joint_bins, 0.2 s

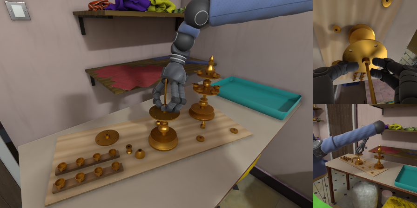R joints 120 47 -118 111 -58 35 -19, 694 -169 168, -14 41 -90, -99 -1 15, 29, tips 0 -27 159, 15 25 160, -15 24 160. Torso joints 570. Camera 282 136 478, 73 -48 -49, -55 -84 2

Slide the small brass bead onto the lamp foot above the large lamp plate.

133 129 126 128 127 132 126 62 128 125 128 128 132 128 128 132 128 129
